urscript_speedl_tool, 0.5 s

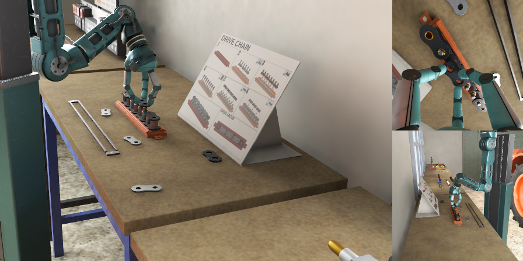R -149 468 1498, 1 100 0, -80 1 60, 39, tips 0 -35 151, 10 6 151, -33 19 152. Base. Camera 551, 1 35 94, 100 -4 0

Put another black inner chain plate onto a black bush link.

speedl(in_tool([-0.002, 0.001, 0.022, 0.00, 0.00, -0.02]), a=5)
rq_move(213)
set_thumb([0.000, 0.000, 0.000])
set_index([0.000, 0.000, 0.000])
set_middle([0.000, 0.000, 0.000])
set_base([0.000, 0.000, 0.000])
